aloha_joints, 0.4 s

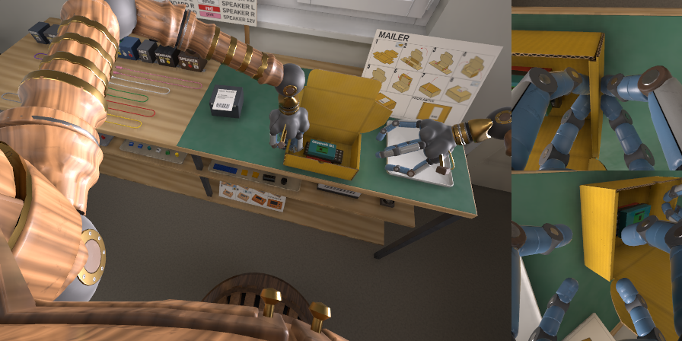R joints 68 64 -90 91 107 -74 -28, 669 -272 873, 1 71 -70, 71 49 51, 79, tips 0 -50 179, 49 0 179, 0 49 179, -48 1 179. L joints 27 96 -118 102 88 -55 30, 654 45 827, 5 -10 -99, -70 70 -11, 13, tips 0 17 176, 17 0 176, 1 -16 176, -16 1 176. Torso joints 308. Base. Camera 103 15 1537, 50 14 -86, 26 -97 0
[0.469, 1.668, -2.066, 1.784, 1.532, -0.956, 0.522, 0.07, 0.000, 0.017, 0.176, 0.017, 0.000, 0.176, 0.001, -0.016, 0.176, -0.016, 0.001, 0.176, 1.189, 1.114, -1.569, 1.592, 1.861, -1.289, -0.488, 0.41, 0.000, -0.050, 0.179, 0.049, 0.000, 0.179, 0.000, 0.049, 0.179, -0.048, 0.001, 0.179, 0.308, 0.000, 0.000, 0.000]

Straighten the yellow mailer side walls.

[0.473, 1.668, -2.063, 1.786, 1.534, -0.954, 0.516, 0.00, 0.001, 0.005, 0.169, 0.002, 0.009, 0.167, -0.004, -0.001, 0.167, -0.003, -0.007, 0.168, 1.040, 1.122, -1.472, 1.263, 1.984, -1.374, -0.681, 0.41, 0.000, -0.049, 0.178, 0.049, 0.000, 0.178, 0.000, 0.050, 0.179, -0.049, 0.001, 0.179, 0.308, 0.000, 0.000, 0.000]
